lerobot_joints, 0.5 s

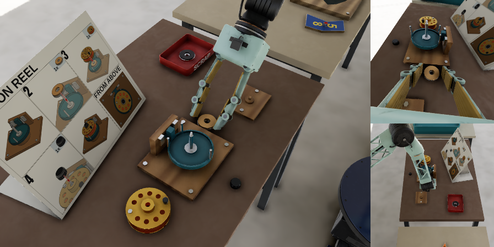R joints 71 55 114 -81 -41 -163, 487 -674 29, 69 -4 -72, -6 -100 0, 66. Torso joints 155. Camera 1066 -367 760, -54 -36 -76, -56 83 1
{"j1.pos": 71.4, "j2.pos": 54.6, "j3.pos": 113.5, "j4.pos": -80.5, "j5.pos": -40.7, "j6.pos": -162.8, "grip.pos": 37, "t1.pos": 155.4}

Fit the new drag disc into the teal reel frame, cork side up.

{"j1.pos": 71.4, "j2.pos": 54.6, "j3.pos": 113.5, "j4.pos": -80.6, "j5.pos": -40.8, "j6.pos": -162.8, "grip.pos": 22, "t1.pos": 155.3}
